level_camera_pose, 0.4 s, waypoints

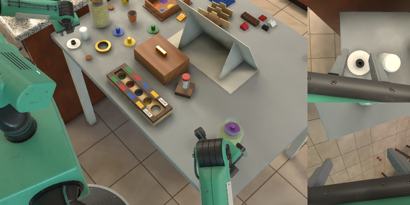R 208 987 420, 38 91 19, 69 -41 59, 110. L -430 1170 1187, -22 90 37, 87 1 50, 42. Base. Camera 2085, -2 83 56, 100 2 0
R552747355538591519569459559110 L393792547478590537587501550042 B500500500

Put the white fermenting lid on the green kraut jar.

L397804543
